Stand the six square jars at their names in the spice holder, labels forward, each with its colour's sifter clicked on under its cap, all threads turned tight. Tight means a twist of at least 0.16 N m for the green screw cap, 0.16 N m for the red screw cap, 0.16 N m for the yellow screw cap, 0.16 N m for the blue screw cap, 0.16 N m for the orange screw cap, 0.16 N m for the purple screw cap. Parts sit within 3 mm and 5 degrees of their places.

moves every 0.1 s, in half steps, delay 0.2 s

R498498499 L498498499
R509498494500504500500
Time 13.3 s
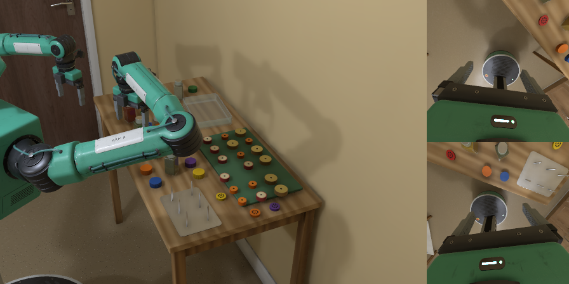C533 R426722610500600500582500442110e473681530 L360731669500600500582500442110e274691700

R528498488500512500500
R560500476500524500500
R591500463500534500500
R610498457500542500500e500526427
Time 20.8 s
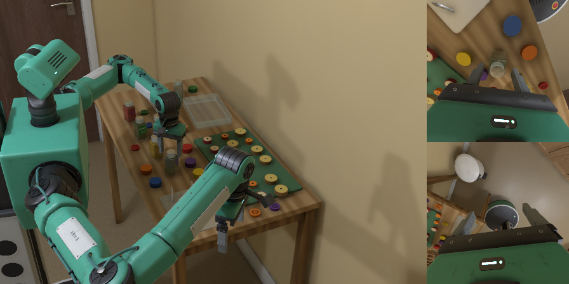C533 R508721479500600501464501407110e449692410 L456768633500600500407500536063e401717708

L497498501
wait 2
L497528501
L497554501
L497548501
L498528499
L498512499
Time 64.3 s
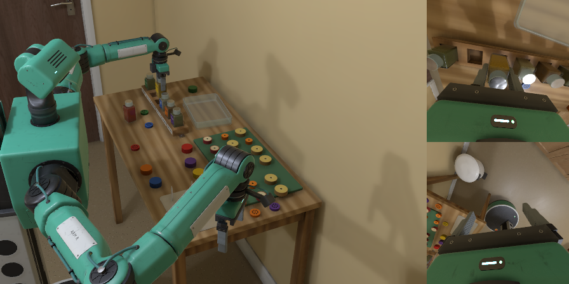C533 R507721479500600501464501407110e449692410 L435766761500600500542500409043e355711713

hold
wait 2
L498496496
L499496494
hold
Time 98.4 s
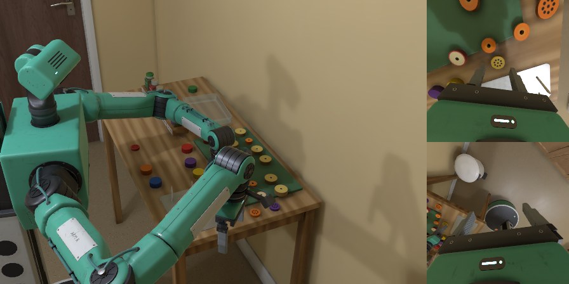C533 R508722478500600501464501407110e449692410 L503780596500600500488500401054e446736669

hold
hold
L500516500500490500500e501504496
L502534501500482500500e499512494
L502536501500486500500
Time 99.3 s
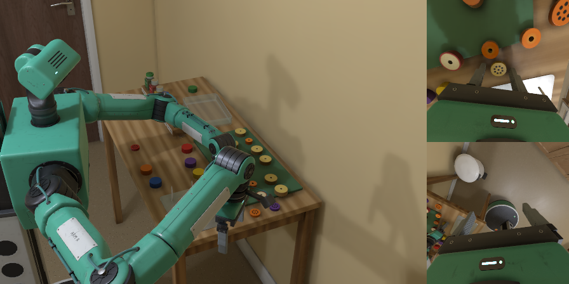C533 R508722478500600501464501407110e449692410 L503789597499600500497500400054e445739669

L497500501500500500469
hold
hold
hold
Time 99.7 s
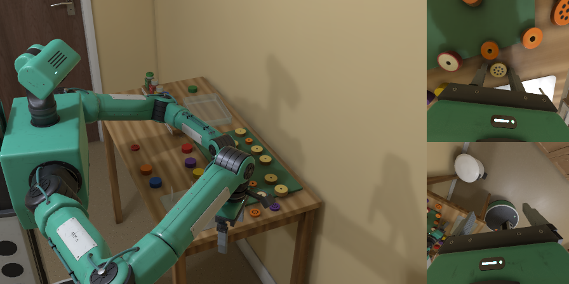C533 R508722478500600501464501407110e449692410 L503789597499600500497500400036e445739669

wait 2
L497476505
L494452513
L486428534500498500500
L476412559500496500500
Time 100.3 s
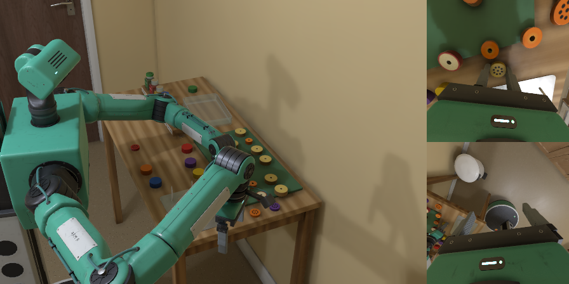C533 R508722478500600501464501407110e449692410 L503784598500600500497500400035e445737670

L466414584500494500500
L458430600500492500500e448460571
L454444609501490503500
L453452614501490503500
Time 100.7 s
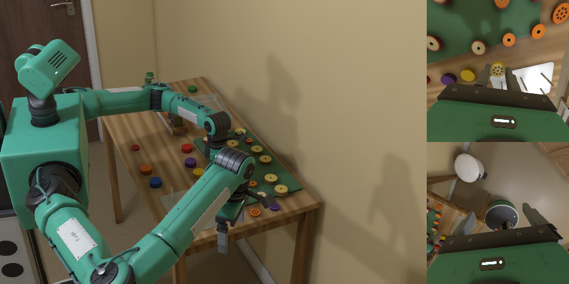C533 R508722478500600501464501407110e449692410 L497768611500600500500500400035e436729684

L452462615500490500500
L453468618500490500500
L451474620502490501500
L451478617502490501500
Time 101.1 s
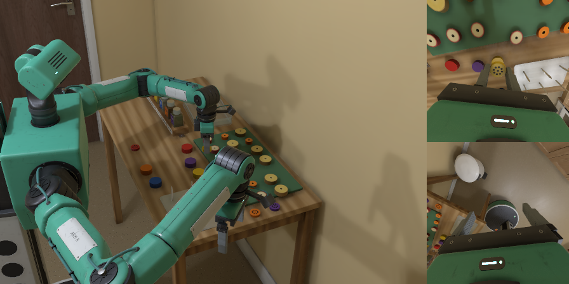C533 R508722478500600501464501407110e449692410 L487758636500600500508500400035e417724699

L453480618500490500500e407476543
L453482618500492500500e406472537
L451484620500490500500
L451486620502490501500
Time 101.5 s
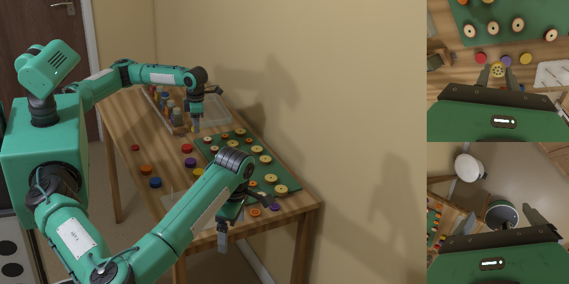C533 R508721479500600501464501407110e449692410 L476754663500600500515500401035e395719709

L451488620502490501500
L453490618500490500500
L453490618500490500500
L450492618502490501500
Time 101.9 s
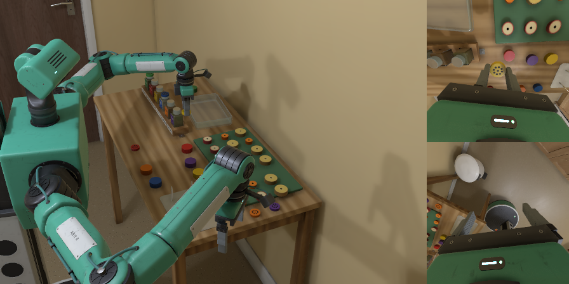C533 R507721479500600501464501407110e449692410 L465751689500600500523500403035e375715713

L450494618503490499500
L451494620503490499500
L451494620502490501500
L453496618502490501500
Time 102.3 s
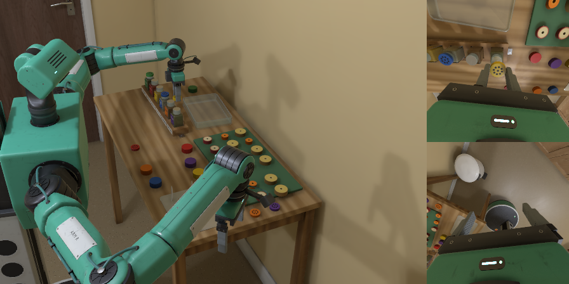C533 R507721479500600501464501407110e449692410 L454750716500600500530500405035e362711714

L453498618502490501500
L454498616501492498500
L455496607501492498500
L460496594502492501500
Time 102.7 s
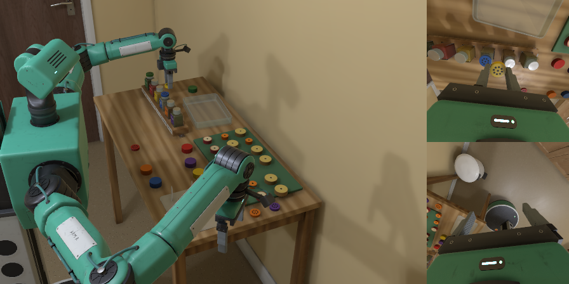C533 R508721479500600501464501407110e449692410 L442749745500600499538499407035e356710713

L473498567502494501500
L485498539
L494498515503498499500
hold
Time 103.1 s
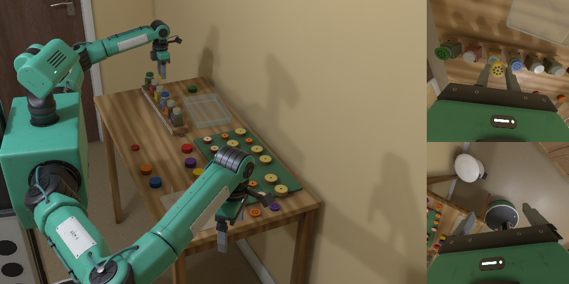C533 R507721479500600501464501407110e449692410 L435749761499600499542499409035e357710713

hold
hold
hold
hold
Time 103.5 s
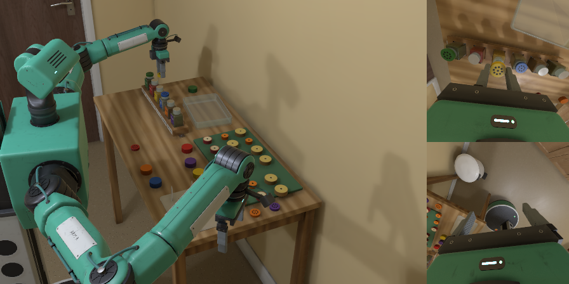C533 R507721479500600501464501407110e449692410 L435749761500600500542500409035e357710713

L501496496
hold
hold
L498498496
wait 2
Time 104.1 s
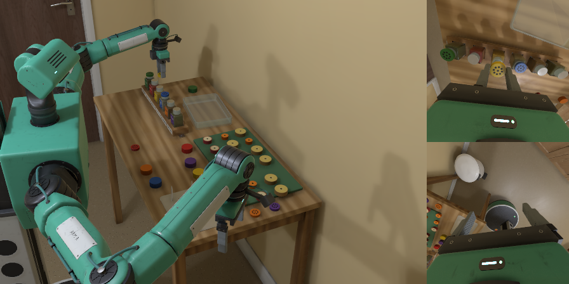C533 R507721479500600501464501407110e449692410 L435749761500600500542500409035e357710713

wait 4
L490514493
L482530490
L484542491
L489548495
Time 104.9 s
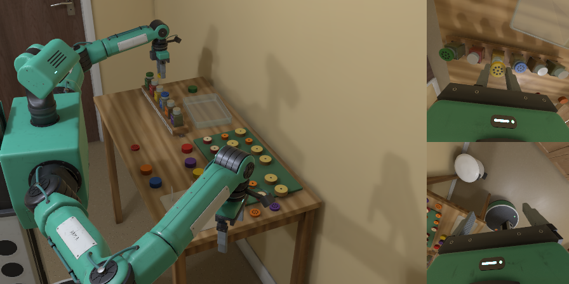C533 R508721479500600501464501407110e449692410 L434752760499600500542500409035e354709713

L495542497
L498532496
L498526496
L497524498
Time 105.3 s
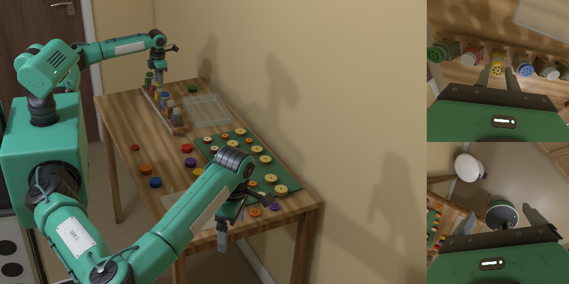C533 R507721479500600501464501407110e449692410 L433761760499600500542500409035e352709713

L497522498
L498532499
hold
L498528499
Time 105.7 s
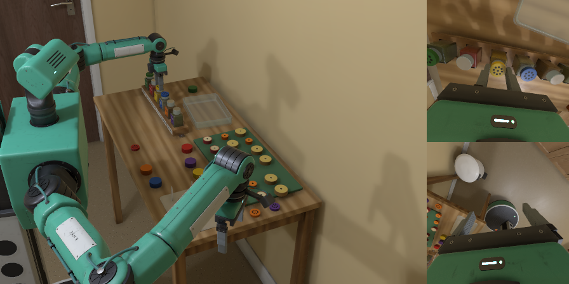C533 R507721478500600501464501407110e449692410 L433764759501600501543501410035e352709713

L498510499
L498492499
L498488499
L497488498
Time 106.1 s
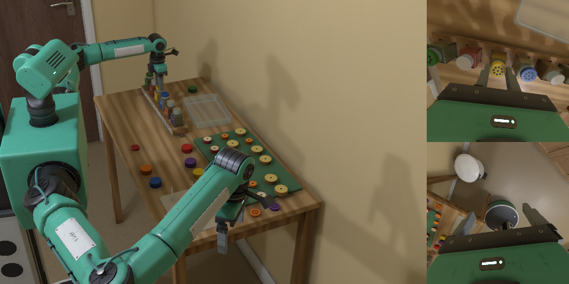C533 R508722479500600501464501407110e449692410 L433764759500600500542500409035e352710713

hold
hold
hold
hold
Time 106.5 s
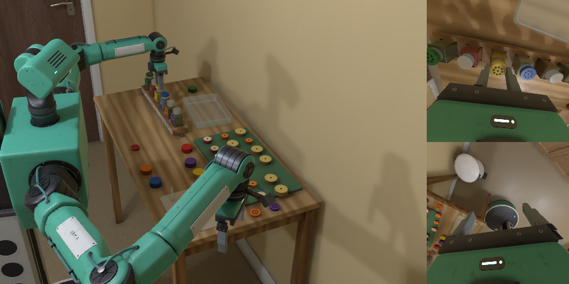C533 R507721479500600501464501407110e449692410 L433763759500600500542500409035e352709713

L498498499
hold
hold
L498498499
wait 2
L498486499
L498474499
L498478499
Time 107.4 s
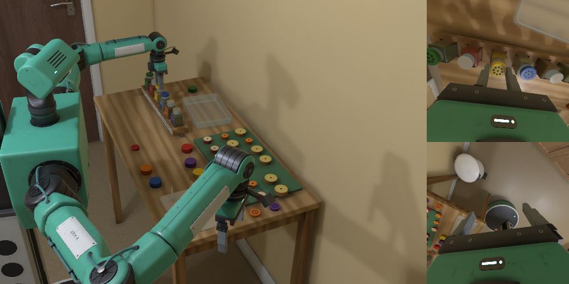C533 R507721479500600501464501407110e449692410 L433762760499600500542500409035e352709713

hold
L498510499
L497526498
L498530496
